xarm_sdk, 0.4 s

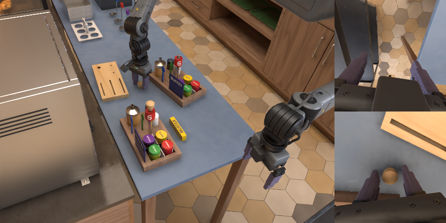R 397 -357 22, 0 0 -100, 54 -84 0, 47. L 255 298 179, 0 0 -100, 0 -100 0, 94. Base. Camera 698 591 851, -30 -64 -71, -92 38 5
right.set_servo_cartesian([396.9, -356.8, 22.3, -180.0, 0.0, 32.7])
right.set_gripper_position(426)
left.set_servo_cartesian([254.5, 298.2, 178.8, -180.0, 0.0, 0.0])
left.set_gripper_position(850)
base.move(0.0, 0.0, 0.0)

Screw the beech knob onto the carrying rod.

right.set_servo_cartesian([397.0, -356.6, 22.5, -180.0, -0.1, 32.7])
right.set_gripper_position(1)
left.set_servo_cartesian([254.6, 298.2, 178.9, -180.0, 0.0, 0.0])
base.move(0.0, 0.1, 0.0)
